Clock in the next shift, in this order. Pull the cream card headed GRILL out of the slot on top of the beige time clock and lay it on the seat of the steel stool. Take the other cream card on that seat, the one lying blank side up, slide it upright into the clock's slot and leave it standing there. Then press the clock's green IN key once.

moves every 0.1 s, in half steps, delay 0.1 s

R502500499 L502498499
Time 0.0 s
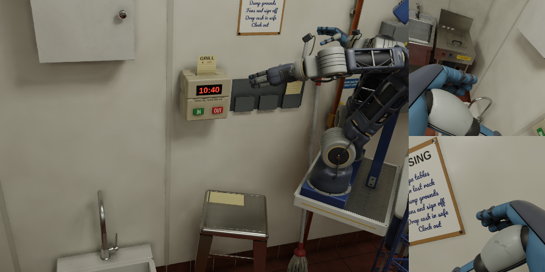C528 R634602681403521513505463593081t513490603i518589604m503590605r489590602e658589575 L556601547471540587589479540081t513510603i518411604m503411605r489410602e670589543

R502504499 L502504499
R502516499e500516500 L502516499e500516500
R502530499e500534500 L502530499e500534500
R502542499e500542500 L502542499e500542500
R502548499e501540502 L502548499e502542499
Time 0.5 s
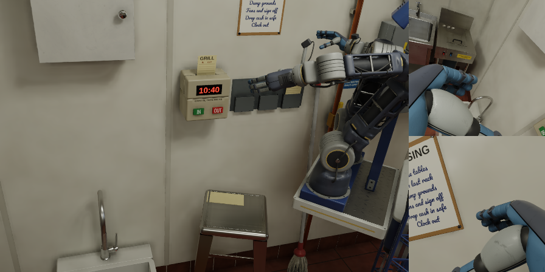C528 R634607681403521513504463593081t513490603i518589604m503590605r489590602e658592575 L556606547471540587589479540081t513510603i518411604m503411605r489410602e670593543

R502546499e501540502 L502548499e502542499
R502542499e501540502 L502542499e502542499
R502538499e500540500 L502536499e500540500
R502536499e500540500 L502536499e500540500
R502538499e500540500 L502538499e500540500
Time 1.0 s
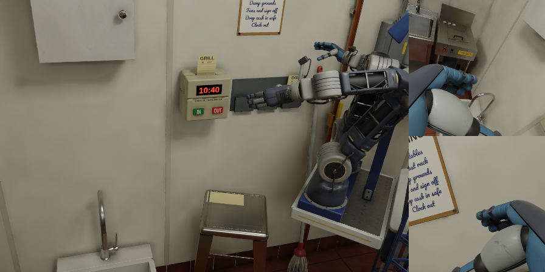C528 R634620681403521513504463593081t513490603i518589604m503590605r489590602e658603575 L556619547471539587589478540081t513510603i518411604m503411605r489410602e670604543

R502536499e500540500 L502536499e500540500
R502528499e499542498 L502528499e499538503
R502514499e498528496 L502514499e497526503
L502502499
hold
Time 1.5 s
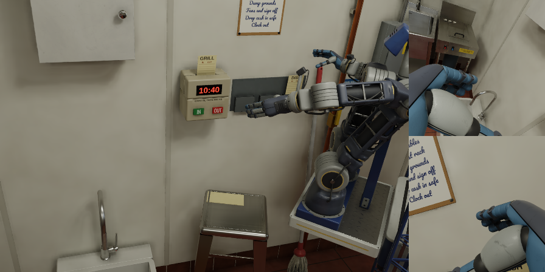C528 R634627681403521513504463593081t513490603i518589604m503590605r489590602e658614575 L556626547471540587589479540081t513510603i518411604m503411605r489410602e670614543

hold
hold
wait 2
Li501500500r500513501
Li502500500m501500500r500537494
Lm502500500r502552471
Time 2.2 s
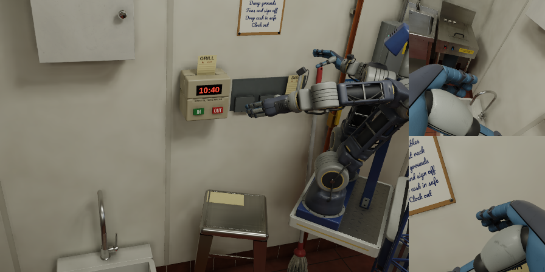C528 R634627681403521513504463593081t513490603i518589604m503590605r489590602e658614575 L556626547471540587589479540081t513510603i518411604m503411605r489418603e670614543

Lr502540456
R502498499
Lr501504483
Lr500501494
L501498502t500497501i500504501m500503500r500500496
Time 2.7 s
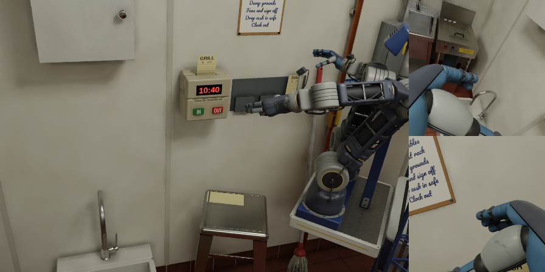C528 R634627681403521513504463593081t513490603i518589604m503590605r489590602e658614575 L556626547471540587589479540081t513511603i520411604m505411605r492467559e670614543

L494496522495508509500t500488501i500515501m500512500
L486492549490516517500m500512500
L478490572484524524500t500488500i500511500m500512500
L471488588481528527500t500489500i500511500m500512500
L470486595480530530500t500487500i500511500m500512500
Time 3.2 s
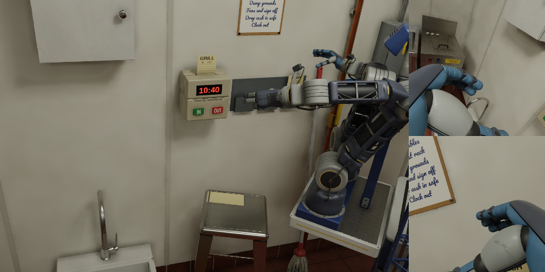C528 R634627681403521513504463593081t513490603i518589604m503590605r489590602e658614575 L552624560477544587596495528058t513497605i520427606m505425605r491466556e669614540

L470484596480532530500t500487500i500511500m500512500
L470484596480530530500t500489500i500505500m500511500
L470486596481530532500t500495500i500506500m500505500
L470486596481532532500t500497500m500504500
L470486595481532532500i500502499
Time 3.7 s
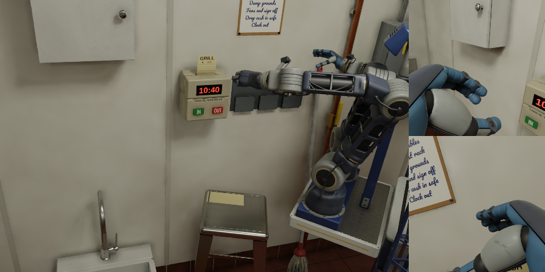C528 R634627681403521513504463593081t513490603i518589604m503590605r489590602e658614575 L544621587488556582597526496029t513482605i520440606m505440605r491466556e655611533

L470486595481530532500t501487497i500507498m500508498r500500498
L472484596478530531500t500497499i500502499m500502499r500500499
L473484598478530531500t500501500i500499500m500499500
L472486596481530532500i500497501r500500501
L472486596481530532500
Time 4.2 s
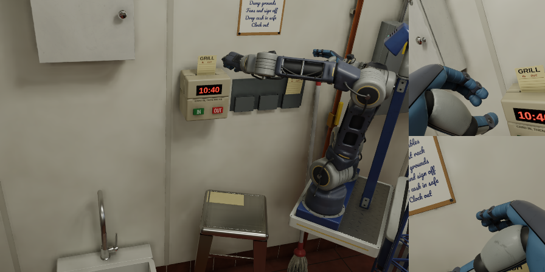C528 R634627681403521513504463593081t513490603i518589604m503590605r489590602e658614575 L535618613492570571579548462021t513478604i520444604m505443605r491466555e635605540

L472486596480532530500
L472486596480532530500
L472484596481530532500
L472484596481530532500
L473486593482530529500
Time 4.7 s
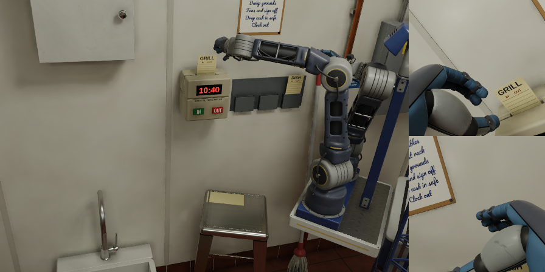C528 R634627681403521513505463593081t513490603i518589604m503590605r489590602e658614575 L526614640490581558547556431024t513479604i520442605m505442605r491466555e618605565

L478488578484524524500
L485490558489518520500
L493494531494512511500
L499496509
L502496499
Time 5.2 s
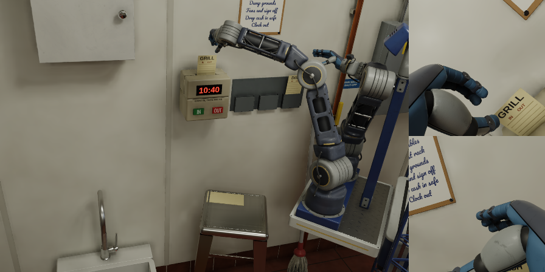C528 R634627681403521513504463593081t513490603i518589604m503590605r489590602e658614575 L521613656485585550524552418024t513479604i520442605m505442605r491466555e603612584

hold
hold
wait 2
L505496496
hold
L505496496
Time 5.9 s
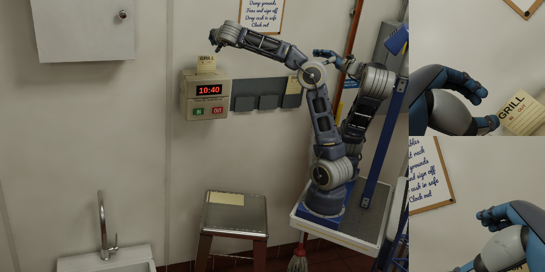C528 R634627681403521513504463593081t513490603i518589604m503590605r489590602e658614575 L521612656485585551524553418024t513479604i520442605m505442605r491466555e603612584

hold
hold
L495510519
L488520539
L483526548
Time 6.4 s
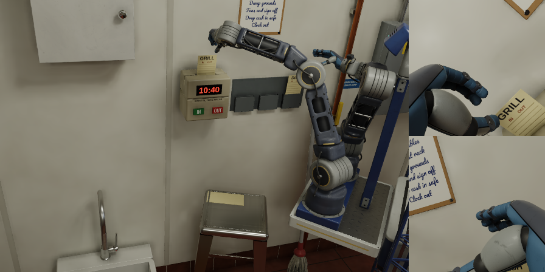C528 R634627681403521513504463593081t513490603i518589604m503590605r489590602e658614575 L520614659485585551524553418024t513479604i520442605m505442605r491466555e603612585

L481528549
L482530551
L484528550
L487526538
L493526525
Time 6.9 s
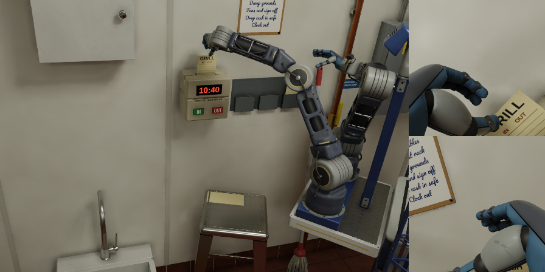C528 R634627681403521513504463593081t513490603i518589604m503590605r489590602e658614575 L514622673486585550524552418024t513479604i520442605m505442605r491466555e595619593

L497524514
L500524506
L502524504
L503522501
L502514499500498500500
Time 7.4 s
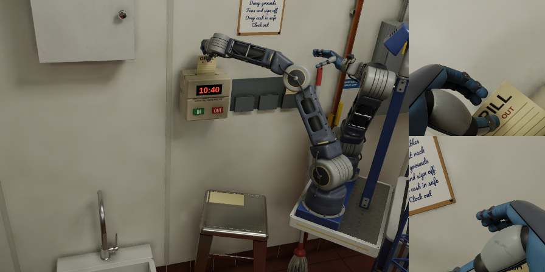C528 R634627681403521513504463593081t513490603i518589604m503590605r489590602e658614575 L513630676485585551524553418024t513479604i520442605m505442605r491466555e595620596

hold
hold
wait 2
Lt500495500i500504500m500504500
hold
Li500505500m500505500
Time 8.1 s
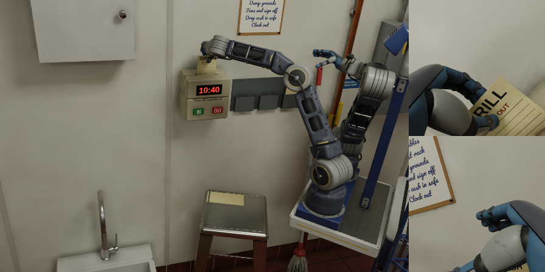C528 R634627681403521513504463593081t513490603i518589604m503590605r489590602e658614575 L513631676485585551525553419020t513477604i520444605m505444605r491466555e595620596

Lt500496500i500505500m500505500
Li500505500m500505500
Lt500497500i500505500m500505500
Lt500496500i500505500m500505500
Li500505500m500505500
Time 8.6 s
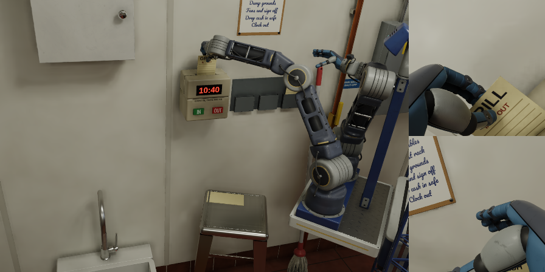C528 R634627681403521513504463593081t513490603i518589604m503590605r489590602e658614575 L513631676485585551525553419007t513472604i520452605m505452605r491466555e595620596

Lt500496500i500505500m500505500
Lt500496500i500505500m500504500
Lt500499500i500503500m500501500
Lt500496499i499503499m500501499
Lt501491497i498505498m500503498r500500498
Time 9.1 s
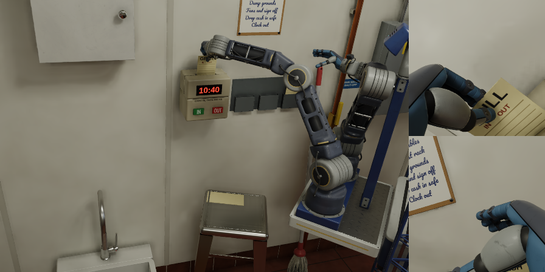C528 R634627681403521513504463593081t513490603i518589604m503590605r489590602e658614575 L513631676485585551525553419001t513470605i521456606m505457606r491466555e595620596

Lt501488495i498506497m500504497
Lt501489496r500500497
L504494498t501489496i499506498m499505498
L505474491498500501500r500500498
L507454484496500500500r500500498
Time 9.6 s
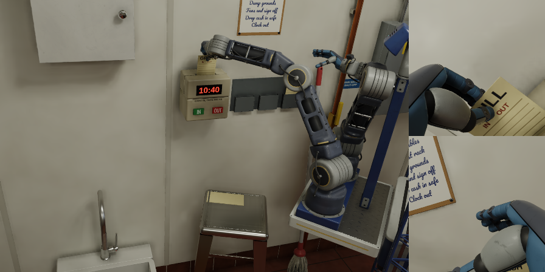C528 R634627681403521513504463593081t513490603i518589604m503590605r489590602e658614575 L513630676485585550525552418000t513468604i520457605m505457605r491466552e595620596

L508448477496500500500
L512452471497500499500r500500498
L513456462
L513460458r500499498
L514462455503500501500
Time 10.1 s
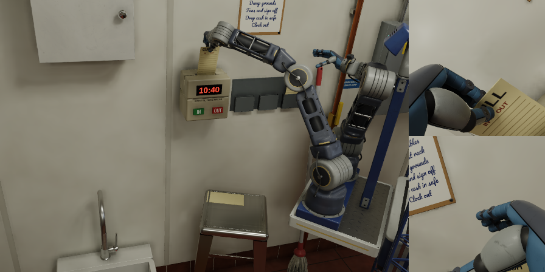C528 R634627681403521513504463593081t513490603i518589604m503590605r489590602e658614575 L515618668486587548525550417000t513468604i520458605m505458605r491466550e595619593

L516462455505502502500
L516454455r500499498e515486479
L518452449503500501500e515486479
L525470429e533474460
L529488408
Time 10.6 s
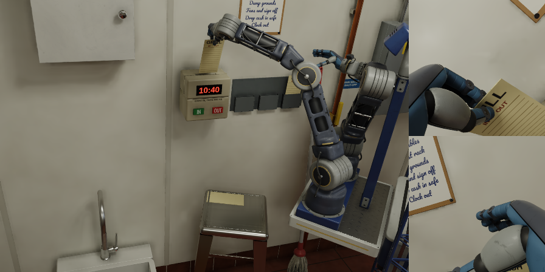C528 R634627681403521513504463593081t513490603i518589604m503590605r489590602e658614575 L519607655485585551524553419000t513468604i520458605m505458605r491465547e599614586

L527496418
L521500440
L512502467
hold
L502498499
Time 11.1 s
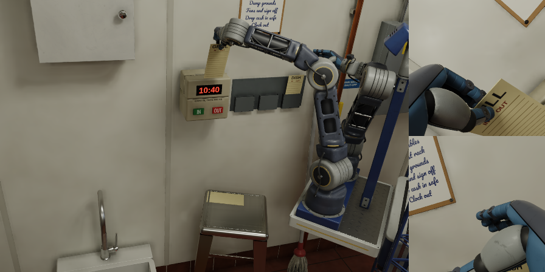C528 R634627681403521513504463593081t513490603i518589604m503590605r489590602e658614575 L524607639485585551524553419000t513468604i520458605m505458605r491465547e609608574

hold
L504500494
L510510472
L517524452499500498500
L517556456495498487500
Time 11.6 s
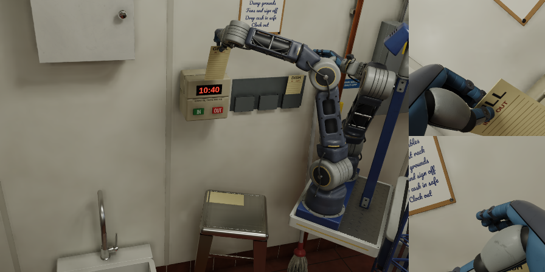C528 R634627681403521513504463593081t513490603i518589604m503590605r489590602e658614575 L525609635485585550524553419000t513468604i520458605m505458605r491465547e610607572

L514588471488498477500
L507606486484498472500
L505612496483496468500
L504614500483496468500
L504612500481496469500
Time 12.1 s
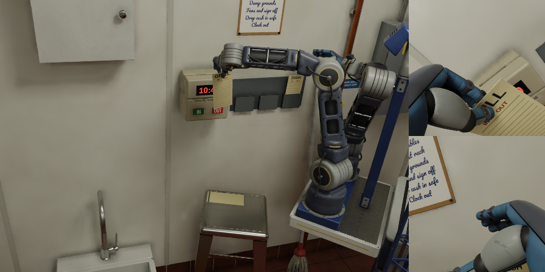C528 R634627681403521513504463593081t513490603i518589604m503590605r489590602e658614575 L528636629505592540537535414000t513468604i520458605m505458605r491465547e612606570

L504614498480494467500e472516542
L503614497480492467500e470518547
L502614495479492470500
L501614491477492470500
L501614491474490469500
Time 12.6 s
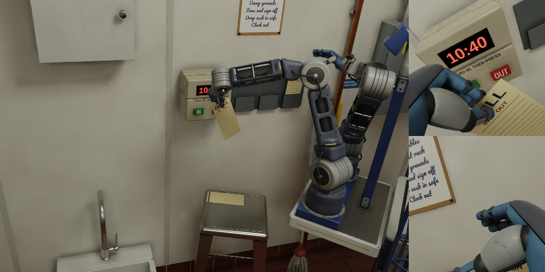C528 R634627681403521513504463593081t513490603i518589604m503590605r489590602e658614575 L529668628532592523549505413000t513468604i520458605m505458605r491465547e604610580

L503612490474488469500
L502614488473486470500e457542554
L501614487471486471500e454550558
L500614485472486473500e452554556
L498614484470484474500e451560555
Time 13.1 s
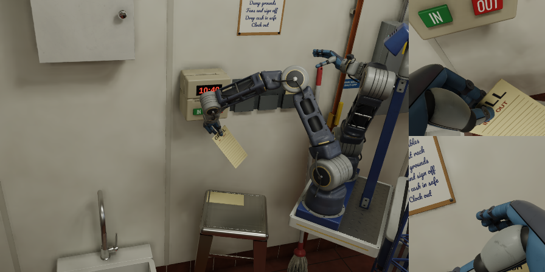C528 R634627681403521513504463593081t513490603i518589604m503590605r489590602e658614575 L530700625557582506555467423000t513468604i520458605m505458605r491465547e592621594

L497614482468482474500e451568555
L497612482467482477500e454576551
L494608481465482478500e456580546
L495600483466484479500e458582541
L498580486474488485500e467570531
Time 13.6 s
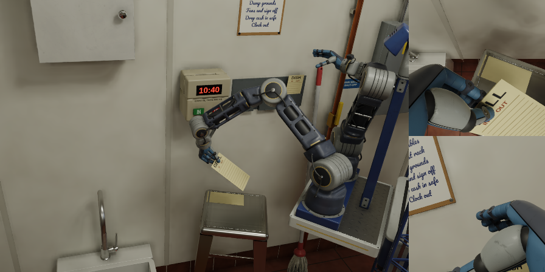C528 R634627681403521513504463593081t513490603i518589604m503590605r489590602e658614575 L529731619575566493554433449000t513468604i520458605m505458605r491465547e578641609

L500556489483490490500
L500528494490494496500
hold
hold
hold
hold
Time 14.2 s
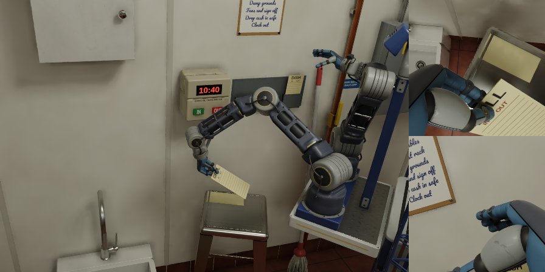C528 R634627681403521513504463593081t513490603i518589604m503590605r489590602e658614575 L529742617580560490552424461000t513468604i520458605m505458605r491465547e573652613

hold
L500498500
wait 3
L492528497492494501500
L481560495484486504500
L474586494480480508500
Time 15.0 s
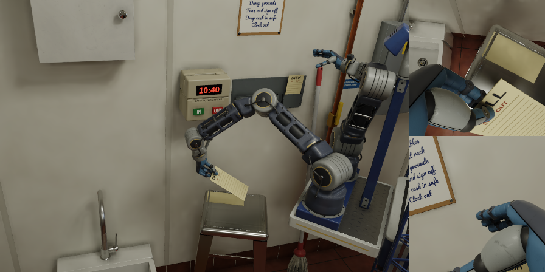C528 R634627681403521513504463593081t513490603i518589604m503590605r489590602e658614575 L527746617580560491554423466000t513468604i520458605m505458605r491465547e572655614

L471600492474478511500e484584528
L469602493476480510500e483594527
L468598496480482508500
L471590497487488505500
L471584499
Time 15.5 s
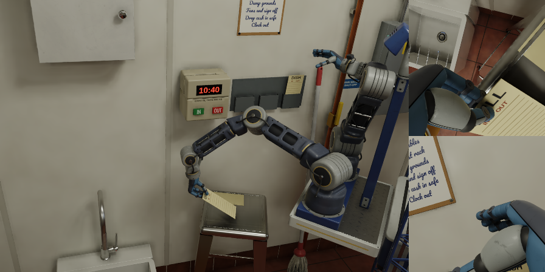C528 R634627681403521513504463593081t513490603i518589604m503590605r489590602e658614575 L518774616577564492563423493000t513468604i520458605m505458605r491465547e567677620

L477574501
L481564501
L486556502
L491548499t501488496i498507497m500503498r500499500
L496538500e497540493
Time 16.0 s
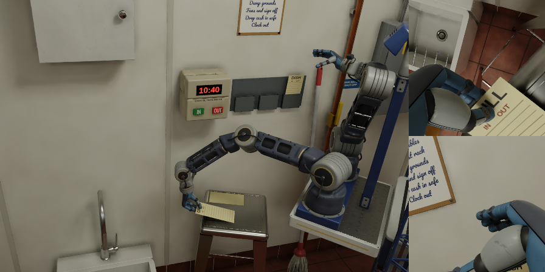C528 R634627681403521513504463593081t513490603i518589604m503590605r489590602e658614575 L512793616577564492563423494000t513468604i521456606m505458605r491465547e560696614

L500526500
L502512499
hold
L502500499
hold
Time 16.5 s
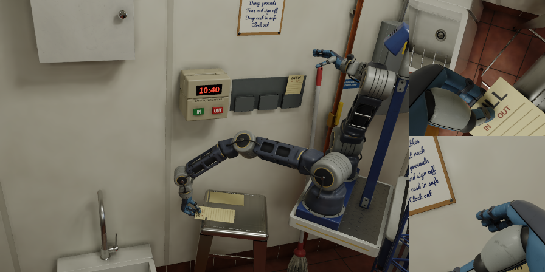C528 R634627681403521513504463593081t513490603i518589604m503590605r489590602e658614575 L512798616577564492563423494000t513469604i521455606m505457605r491464547e559702613

hold
hold
L499498498500500506500t501494498i498505498m500502499
L497500499502500510500t500501500i500501500m500501500
L498500501502500510500t500502500i500498500m500498500
L498498501502500510500t500504500i500496500m500496500
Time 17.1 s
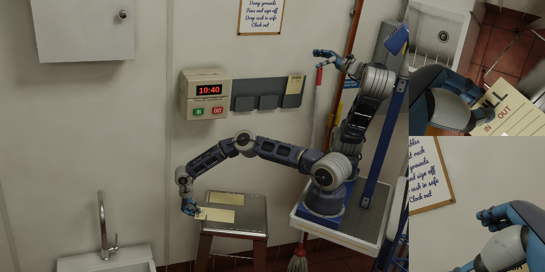C528 R634627681403521513504463593081t513490603i518589604m503590605r489590602e658614575 L511798616575566492566425494002t513470604i521454606m506457606r491464547e560701614

L497498499502500510500t500509500i499488499m500487500r500501502
L499500498500500511500t500523499i499479498m500480499r500502505
L500500500499500509500t500529500i500471499m500471500r500502506
L498498501501500508500t500520500i500478500m500476500r500501505
L497500499502500510500r500500504
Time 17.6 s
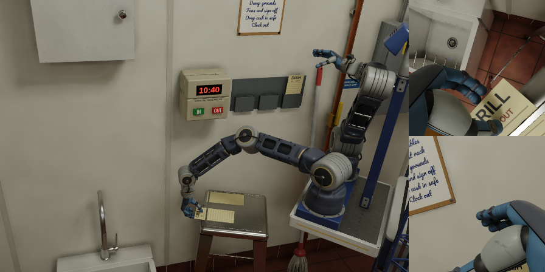C528 R634627681403521513504463593081t513490603i518589604m503590605r489590602e658614575 L510799616568573493572431493044t513491605i520433605m506435605r491466551e562698616

L499500498502500510500i499497500
L500500500501500508500m500499500
L498500501501500508500
L498500501502498510500
L499500498502498510500
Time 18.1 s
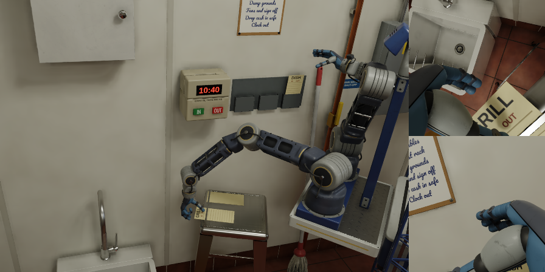C528 R634627681403521513504463593081t513490603i518589604m503590605r489590602e658614575 L509799616562578494578438492067t513500605i520421606m506421605r491466555e563695618

L500500500500500506500
L500504500500500504500
L499510498
L504512498
L512508497
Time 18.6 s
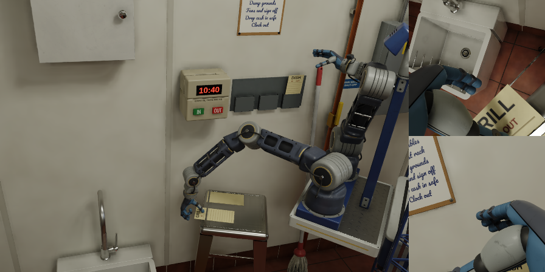C528 R634627681403521513504463593081t513490603i518589604m503590605r489590602e658614575 L508801617557582495581442493067t513500605i520421606m506421605r491466555e564695619

L521502498
L529500497
L533500497
L535500496
L533498497t500498500e517486515
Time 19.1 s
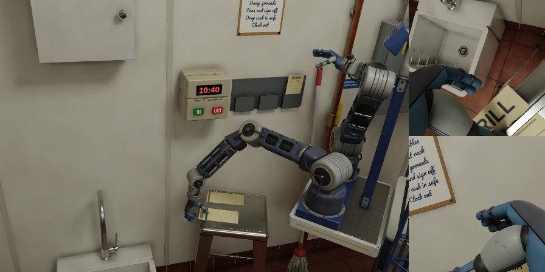C528 R634627681403521513504463593081t513490603i518589604m503590605r489590602e658614575 L514802616557582495581442493068t512502604i520421606m506421605r491466555e566692621

L523494497
L510488498t501497500
L502476499
L497468499t500499500
L497476499t500501500
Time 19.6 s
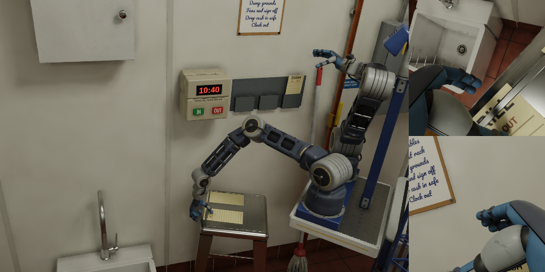C528 R634627681403521513504463593081t513490603i518589604m503590605r489590602e658614575 L519800616557582495581442493065t513499604i520421606m506421605r491466555e568688623

hold
hold
L502498527
L504498557
L508498577
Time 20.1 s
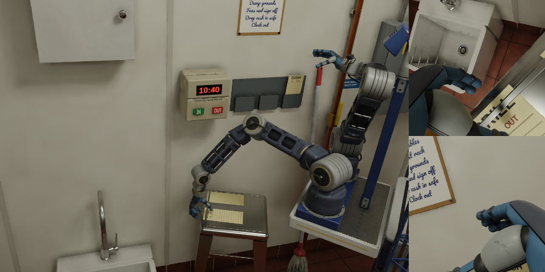C528 R634627681403521513504463593081t513490603i518589604m503590605r489590602e658614575 L518797618557582495581442493066t513500604i520421606m506421605r491466555e569686624

L508498583
L508498588e532528526
L509500585e529532523
L507498571e521524515
L506498552e514518507
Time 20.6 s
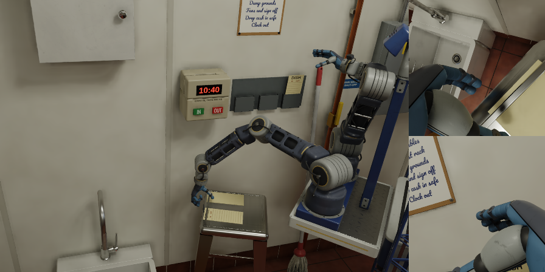C528 R634627681403521513504463593081t513490603i518589604m503590605r489590602e658614575 L520797641557582495581442493066t513500604i520421606m506421605r491466555e577693631

L504500526
hold
hold
L502498499
L502500499
L504510500
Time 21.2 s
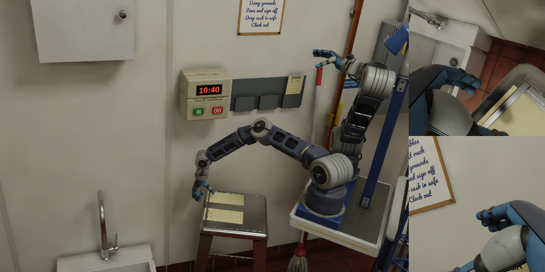C528 R634627681403521513505463593081t513490603i518589604m503590605r489590602e658613575 L521797648557582495581442493066t513500604i520421606m506421605r491466555e579696632

L508520499
L509522496
L506518498
L496510500
L487504501
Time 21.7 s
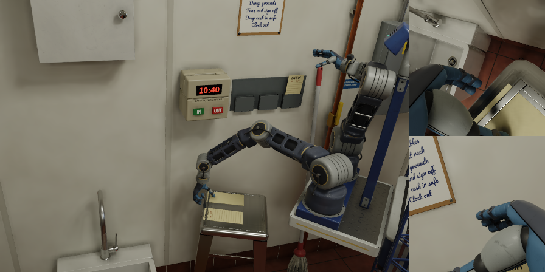C528 R634627681403521513504463593081t513490603i518589604m503590605r489590602e658613575 L522802648557582495581442493066t513500604i520421606m506421605r491466555e579699632

L480500499
L477500501
L475500502t500496501
L473498502
L473498502t500495501
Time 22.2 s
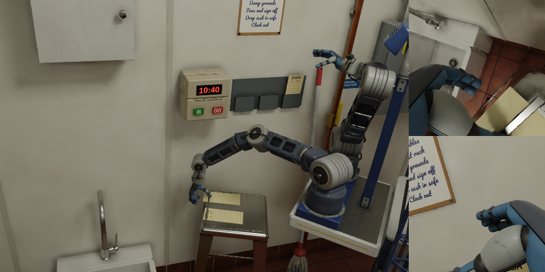C528 R634627681403521513504463593081t513490603i518589604m503590605r489590602e658613575 L516802649558582495581442493069t513503604i520421606m506421605r491466555e575703628

L475500502t500494501
L487500499
hold
Lt500494501
Lt500494501
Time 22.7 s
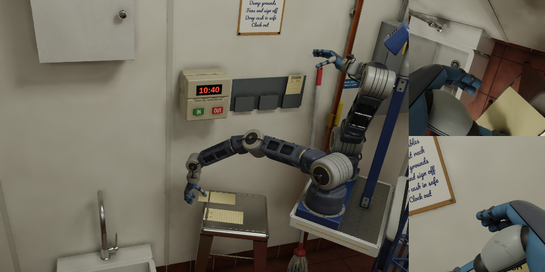C528 R634627681403521513504463593081t513490603i518589604m503590605r489590602e658613575 L511802649558582495581442493068t512502604i520421606m506421605r491466555e571706624

Lt500493501
hold
L504498498t500499500i500509500m500510500
L506496498501500497500t501500500i500511500m500512500
L508494499500500494500i500510500m500512500
L508492499500500494500i500510500m500512500
L506490500500500494500i500512500m500513500
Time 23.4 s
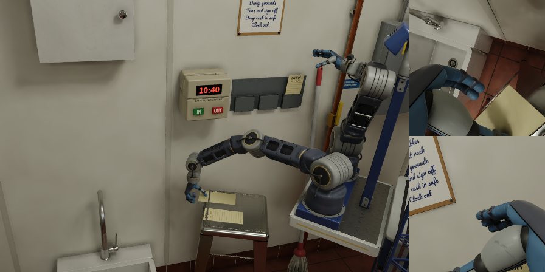C528 R634627681403521513504463593081t513490603i518589604m503590605r489590602e658613575 L512802649560580495579439493056t513502605i520432606m506434606r491466555e570706624

L506490500500500494500t500499500i500507500m500503500
L506492500500500494500t500487500i500503499m500503498
L508490499500500494500t499497500i500504500m500503500
L508490499500500494500t500489500i500504500m500504500
L508490499500502494500t500489500
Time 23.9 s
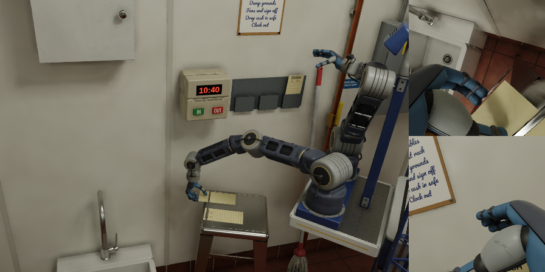C528 R634627681403521513504463593081t513490603i518589604m503590605r489590602e658613575 L514799649565576494575435493039t513495605i520443606m506443605r491466555e569706623

L506492500500502494500
L506492500500500494500t500488500
L506494498500498494500t500489498i500505498m499505498
Lt502476492i499513496m499512495r500500498
L502498499500500500500t500496499i500501500m500501500r500501500
